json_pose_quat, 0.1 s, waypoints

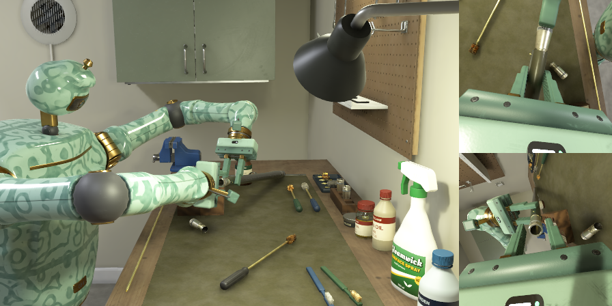R 479 190 1058, 9 97 -21, -4 -20 -98, 37. L 486 272 1043, -4 -56 -83, -99 10 -2, 28. Base. Camera 827 -1015 1397, -25 95 -20, 97 26 -1
{"right": {"position": [0.479, 0.190, 1.058], "rotation": [0.629, -0.776, 0.044, -0.023], "gripper": 0.037}, "left": {"position": [0.486, 0.272, 1.043], "rotation": [0.211, 0.639, -0.712, 0.201], "gripper": 0.028}, "base": [0.000, 0.000, 0.000]}

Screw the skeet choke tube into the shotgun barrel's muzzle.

{"right": {"position": [0.478, 0.191, 1.058], "rotation": [0.582, -0.751, -0.211, -0.228]}, "left": {"position": [0.485, 0.271, 1.045], "rotation": [0.212, 0.631, -0.718, 0.202], "gripper": 0.000}}
